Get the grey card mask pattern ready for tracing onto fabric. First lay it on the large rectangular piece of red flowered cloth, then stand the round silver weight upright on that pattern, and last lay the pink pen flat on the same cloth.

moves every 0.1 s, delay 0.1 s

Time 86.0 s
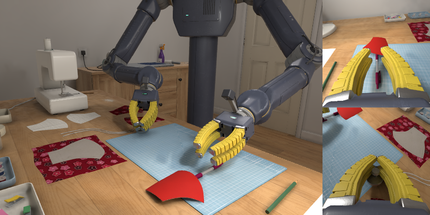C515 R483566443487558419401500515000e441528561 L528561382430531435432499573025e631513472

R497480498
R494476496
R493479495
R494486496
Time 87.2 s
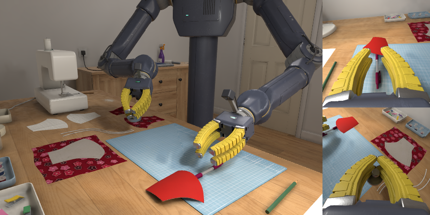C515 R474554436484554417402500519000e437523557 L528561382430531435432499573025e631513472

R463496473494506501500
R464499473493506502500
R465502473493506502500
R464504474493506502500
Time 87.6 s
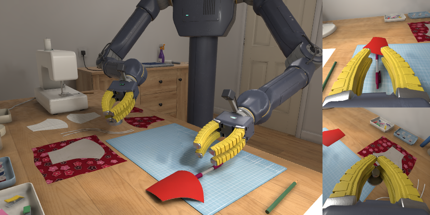C515 R459554424475545414404500527000e437521552 L528561382430531435432500573025e631513472

R464506474493506502500
R465507475494506502500
R472511479496504502500
R478515484497502501500
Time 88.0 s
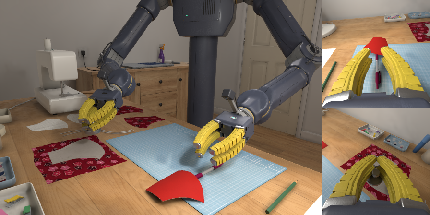C515 R444557413468537413406500535000e440520546 L528562382430531435432500573025e631513472

R484516488
R488514492500501500500
R494508496
hold
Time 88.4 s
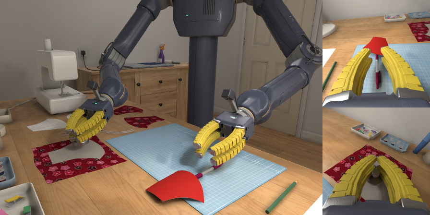C515 R439563409467536413407500536000e443520543 L528561382430531435432500573025e631513472

hold
hold
R500506500
R500512500
R500512501
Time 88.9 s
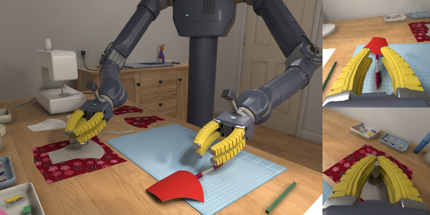C515 R439564409467536413407500536000e444520542 L528561382430531435432500573025e631513472

R500507501
R500504500
R501502500500500500519
R500500500
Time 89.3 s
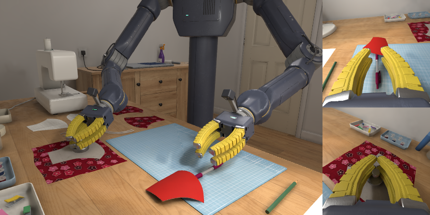C515 R439567409467536413407500536000e445521542 L528561382430531435432499573025e631513472

hold
R500500500
hold
hold
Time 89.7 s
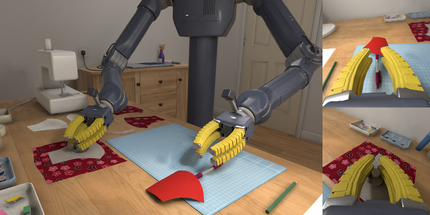C515 R439567409467536413407500536025e445521542 L528561382430531435432500573025e631513472

R500500500500500500520
R500498500
R500496500
R500495500
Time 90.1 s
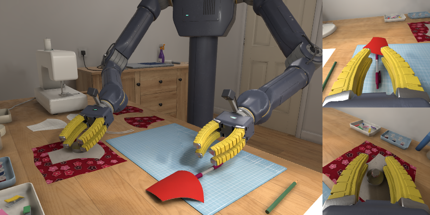C515 R439567409467536413407500536047e445521542 L528561382430531435432499573025e631513472

R500495500
hold
hold
R500500500
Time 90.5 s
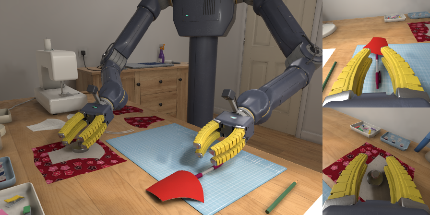C515 R439565409467536413407500536047e444520542 L528561382430531435432499573025e631513472

hold
R500498500
R500492501501500500500
R501483503502501499500 L500501500
R505472508503501499500 L499506498500501500500
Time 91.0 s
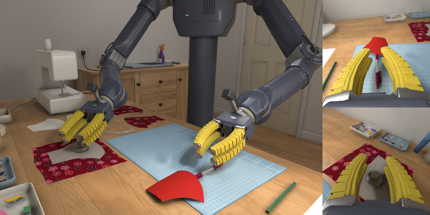C515 R439562410466537413407500536047e442519543 L528562382430531435432499573025e631513472

R512466514504501498478 L499512497
R518471523505502498500 L499516497500501500500
R523481528505502498500 L499517498500501500500
R520490524 L500514499
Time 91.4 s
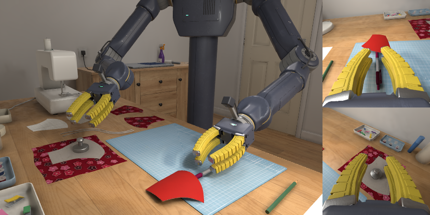C515 R446550419466544417408500538041e437519549 L528568380429531437433499574025e626517475

R513494515502501499500 L500510501
R507498507
L500502500
hold
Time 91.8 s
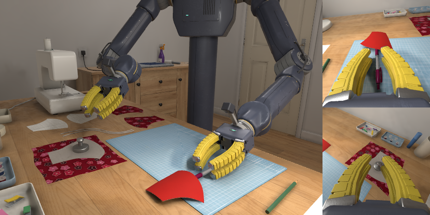C515 R450548423465545418408500539026e437520551 L528570381429531437433500574025e624519477

R500500500 L500502500500500500490
L500502500500500500490
L500502500500500500490
hold
L499502501500500500495
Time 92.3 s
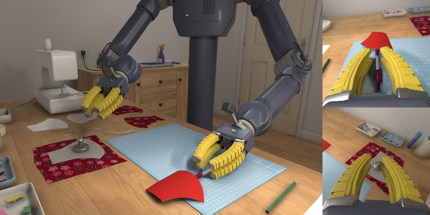C515 R450548423465545418408500539026e437521551 L528570380429530437433500575017e624520477

hold
L500502501
hold
hold
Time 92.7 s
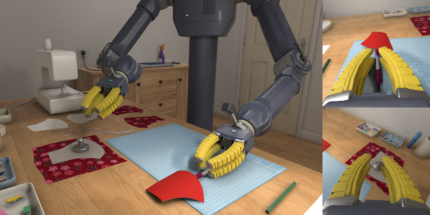C515 R450548423465545418408500539026e437521551 L528570380429530436433500574014e624520477

hold
L500502501501500500493
hold
hold
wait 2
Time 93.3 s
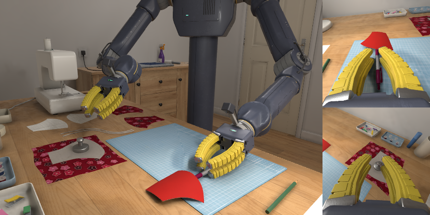C515 R450548423465545418408500539026e437521551 L528570380429530436433500574010e624520477

L500503501
hold
hold
hold
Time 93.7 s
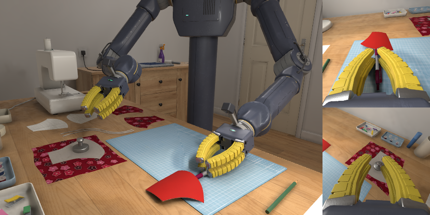C515 R450548423465545418408500539026e437521551 L528570380429530436433500574007e624520477

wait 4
L500500500
hold
hold
hold
L500500500500500500506
hold
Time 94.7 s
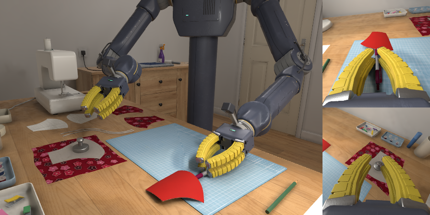C515 R450548423465545418408500539026e437521551 L528570380429531437433500574007e624519477

hold
hold
hold
hold
hold
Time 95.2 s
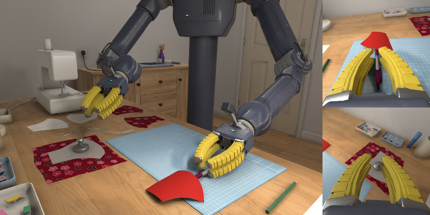C515 R450548423465545418408500539026e437521551 L528570380429531437433500574014e624519477

hold
L500500499500500500493
hold
L500501500
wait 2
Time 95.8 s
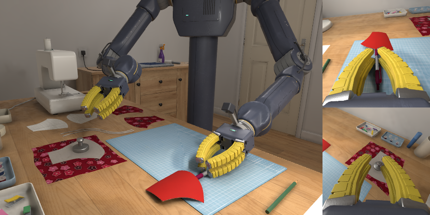C515 R450548423465545418408500539026e437521551 L528570380429531437433500574006e624519477

hold
hold
L501502500500500500497
L501503500
hold
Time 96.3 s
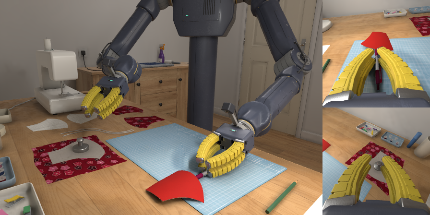C515 R450548423465545418408500539026e437521551 L528570380429530437433500575005e624520477

L501503500500500499500
hold
hold
L500500500500500500500
